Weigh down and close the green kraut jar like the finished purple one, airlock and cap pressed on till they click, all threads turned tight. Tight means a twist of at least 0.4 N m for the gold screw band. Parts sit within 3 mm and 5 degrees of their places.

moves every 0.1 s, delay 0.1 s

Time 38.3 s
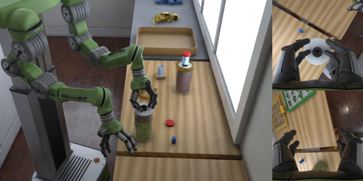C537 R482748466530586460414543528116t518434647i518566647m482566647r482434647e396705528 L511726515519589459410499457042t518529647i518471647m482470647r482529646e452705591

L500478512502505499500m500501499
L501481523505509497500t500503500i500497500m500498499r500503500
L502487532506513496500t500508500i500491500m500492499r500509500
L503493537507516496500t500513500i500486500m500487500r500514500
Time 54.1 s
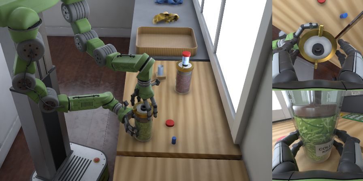C537 R508764519574516435434501425085t518447648i518548647m482549647r482448647e392732534 L509734518501600500557499418110t519563647i518437647m482437647r482563647e461693576

L499499501500496500500t500504500i500495500m500496500r500504500
L499499501500488500500t500508500i500491500m500491500r500509500
L499499501500480500500
L499499501500474500500m500496500
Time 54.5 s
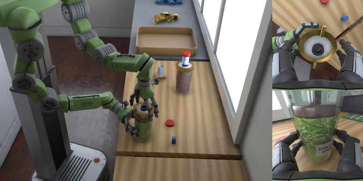C537 R508764519574516435434501425085t518447648i518548647m482549647r482448647e392732534 L509733518501600500574499432126t519571647i518429647m482428647r482572646e461692576

L499499501500472500500i500499500
L499499501500471500500
L500499501500471500500
L499499501500471500500
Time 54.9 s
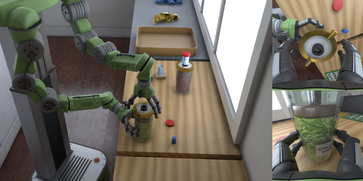C537 R508764519574516435434501425085t518447648i518548647m482549647r482448647e392732534 L509733518500600500594500465126t519572647i518428647m482428647r482572647e461690576

L499499501500469500500
L499499501500464500500
L499499501500458500500
L499499501500454500500
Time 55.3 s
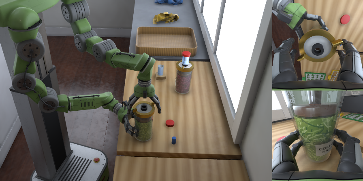C537 R508764519574516435434501425085t518447648i518548647m482549647r482448647e392732534 L509733518500600500598500520126t519572647i518428647m482428647r482572647e461686577

L499499501500452499500
L500499501500452499500
L500499501500452500500e501495500
L500498501499451500500
